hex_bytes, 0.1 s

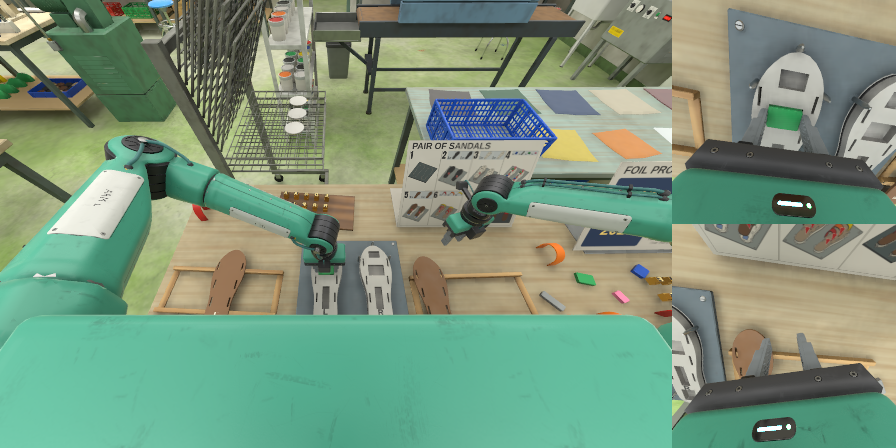R 356 601 336, -1 100 0, 96 1 30, 38. L -31 655 263, 0 100 0, 100 0 0, 48. Base. Head 0 57. Camera 1503, 0 84 55, 100 0 0

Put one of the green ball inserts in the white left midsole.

800800800800800800A7F7FE7FC7FE8008008006F8800800800800800
